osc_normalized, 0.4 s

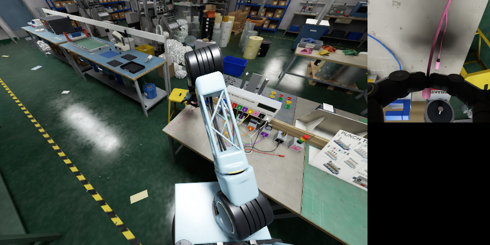R 864 76 153, 23 -7 -97, 57 82 7, 0, tips 0 -14 157, 30 106 171, 0 9 160, -30 106 171. Base. Camera 17 200 902, 65 -3 -76, -5 -100 0

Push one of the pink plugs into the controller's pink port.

[-0.386, -0.435, 0.026, 0.004, -0.016, 0.003, 1.00, 0.000, 0.000, 0.000, 0.000, -0.008, 0.002, 0.000, 0.000, 0.000, 0.000, -0.013, 0.007, 0.000, 0.000, 0.000]
